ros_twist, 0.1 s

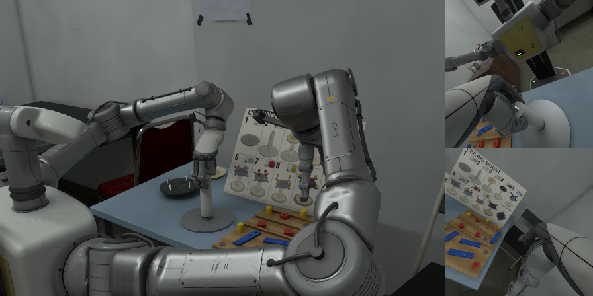R 501 -376 237, 0 0 -100, 100 0 0, 104, tips 9 -10 133, 25 112 135, 7 113 135, -11 113 131. L 560 30 124, 0 -1 -100, 91 42 0, 25, tips 15 -28 134, 26 -70 135, 7 -69 135, -11 -46 60. Base. Camera -252 -830 611, 68 66 -31, 68 -73 -5

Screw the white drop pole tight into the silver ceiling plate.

right_twist: {linear: {x: 0.000, y: 0.000, z: 0.000}, angular: {x: 0.00, y: 0.00, z: 0.00}}
right_gripper: {position: 0.104}
right_thumb: {thumb_x: 0.000, thumb_y: 0.000, thumb_z: 0.000}
right_index: {index_x: 0.000, index_y: 0.000, index_z: 0.000}
right_middle: {middle_x: 0.000, middle_y: 0.000, middle_z: 0.000}
right_ring: {ring_x: 0.000, ring_y: 0.000, ring_z: 0.000}
left_twist: {linear: {x: 0.001, y: 0.007, z: 0.012}, angular: {x: 0.00, y: 0.00, z: 0.00}}
left_gripper: {position: 0.012}
left_thumb: {thumb_x: -0.011, thumb_y: 0.113, thumb_z: 0.031}
left_index: {index_x: 0.010, index_y: -0.058, index_z: 0.021}
left_middle: {middle_x: 0.001, middle_y: -0.058, middle_z: 0.021}
left_ring: {ring_x: 0.000, ring_y: 0.000, ring_z: 0.000}
cmd_vel: {linear: {x: 0.000, y: 0.000}, angular: {z: 0.00}}
